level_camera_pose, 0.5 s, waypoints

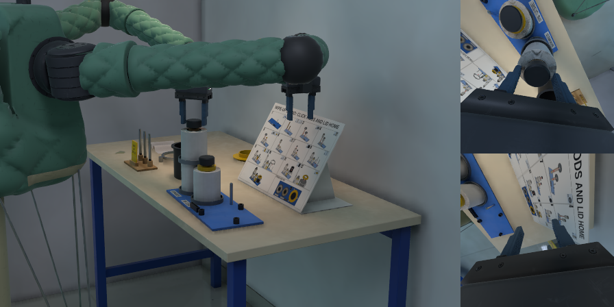R 216 415 2145, 0 100 0, 94 0 35, 58. L -116 451 2238, 0 100 0, -93 0 37, 62. Base. Camera 697, 0 24 97, 100 0 0
R554604786500600500594500535058 L471613810500600500407500537062 B500500500

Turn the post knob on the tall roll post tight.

L471613810500600500427500432062
